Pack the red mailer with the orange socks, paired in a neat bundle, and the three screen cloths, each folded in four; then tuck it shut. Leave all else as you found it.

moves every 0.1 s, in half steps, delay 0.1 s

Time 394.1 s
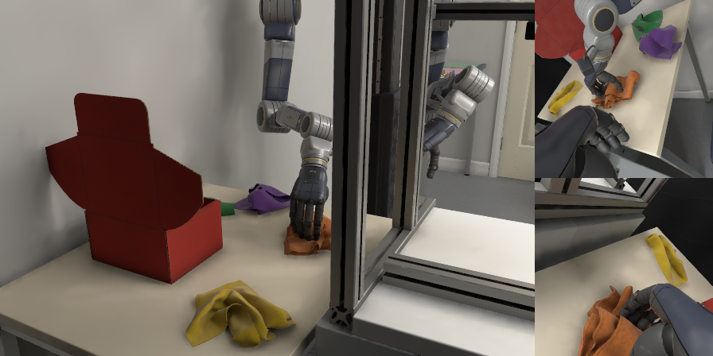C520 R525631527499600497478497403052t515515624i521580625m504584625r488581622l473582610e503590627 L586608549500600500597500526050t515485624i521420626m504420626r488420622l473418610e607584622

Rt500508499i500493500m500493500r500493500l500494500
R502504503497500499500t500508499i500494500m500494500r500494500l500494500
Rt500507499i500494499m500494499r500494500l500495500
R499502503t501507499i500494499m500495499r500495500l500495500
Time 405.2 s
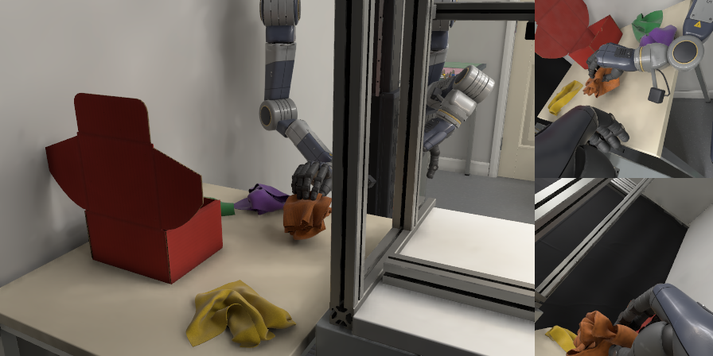C520 R523614528465538414485408465013t515531625i521559626m504559626r488553622l473555610e506592644 L586608549500600500597500526050t515485624i521420626m504420626r488420622l473418610e607584622

R510528517506500499500
R508522514
R502510508
hold
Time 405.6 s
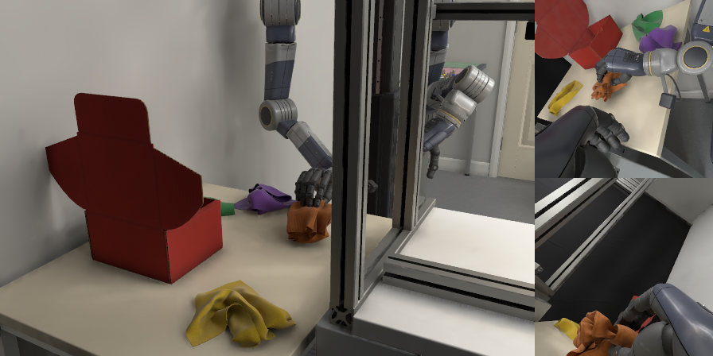C520 R525619531466541415485409462013t515531625i521559626m504559626r488553622l473555610e506592643 L586608549500600500597500526050t515485624i521420626m504420626r488420622l473418610e607584622

hold
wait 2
R506502506
R510504510
R511504512
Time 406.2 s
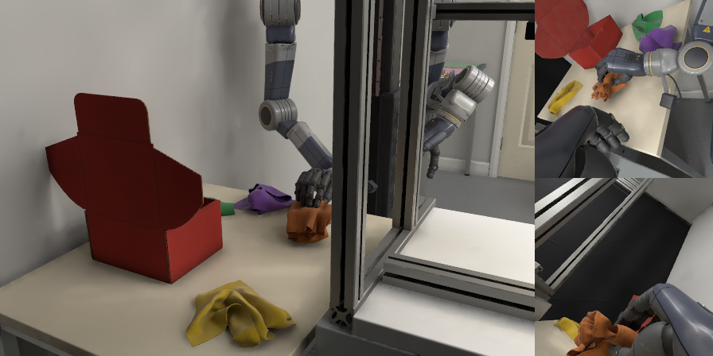C520 R525620531466541415485409462013t515531625i521559626m504559626r488553622l473555610e506592643 L586608549500600500597500526050t515485624i521420626m504420626r488420622l473418610e607584622

R511504515
R513504515
R516504516
R517502518
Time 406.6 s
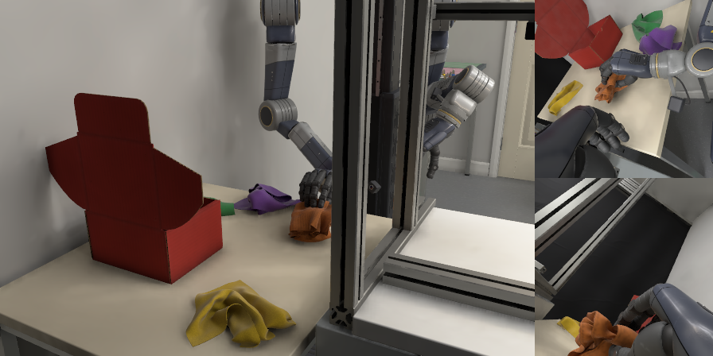C520 R528621534466541415485409462013t515531625i521559626m504559626r488553622l473555610e506592643 L586608549500600500597500526050t515485624i521420626m504420626r488420622l473418610e607584622

R518502520
R517502518
R517504518
R515506519502500499500
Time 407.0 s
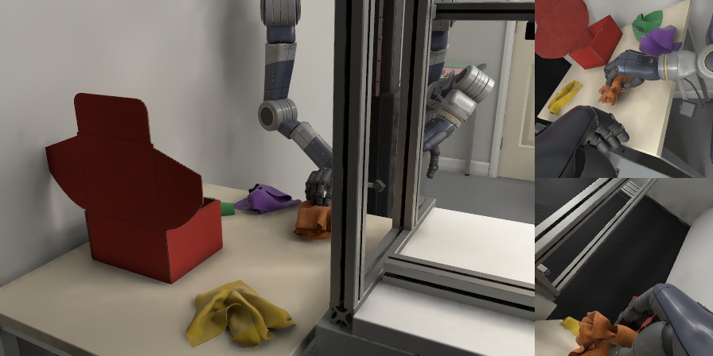C520 R532621537466541415485409462013t515531625i521559626m504559626r488553622l473555610e506592643 L586608549500600500597500526050t515485624i521421626m504420626r488420622l473418610e607584622

R515506519505500497500
R513508518505500497500
R513510518505500497500
R514512520505500497500
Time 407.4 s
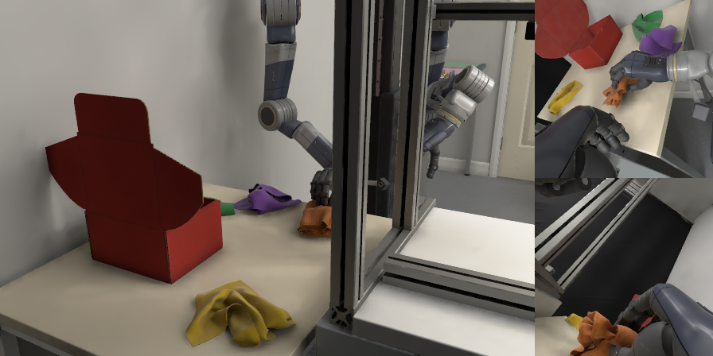C520 R535623541466543417484410460013t515531625i521559626m504559626r488553622l473555610e505592644 L586608549500600500597500526050t515485624i521421626m504420626r488420622l473418610e607584622

R513510518506500499500
R507506512
hold
hold
